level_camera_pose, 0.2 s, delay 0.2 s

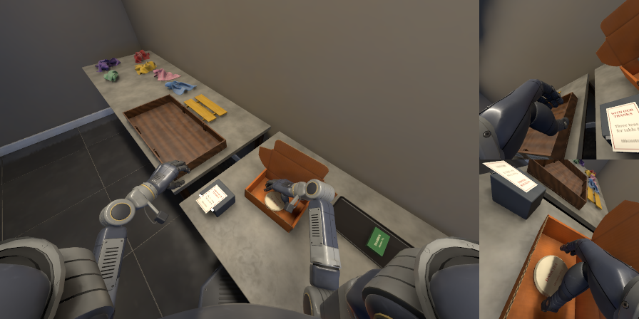R 163 672 308, -5 100 -5, -61 1 79, 96, tips 15 -17 120, 21 109 123, 4 111 122, -12 112 119, -28 109 99. L -212 522 330, 24 83 51, -37 56 -74, 30, tips 15 -24 125, 21 -69 125, 4 -69 125, -13 -70 122, -28 -72 109. Base. Head 0 52. Camera 1525, 0 78 62, 100 0 0
R541668327495600495439501579096t500500500i500500500m500500500r500500500l500500500 L447631332524583551463556426030t500500500i500500500m500500500r500500500l500500500 B500500500 E500500

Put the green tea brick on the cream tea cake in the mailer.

R538651322498600497439501579096i500504497m500501500l500499500 L447630332524583551463556426031i500499500
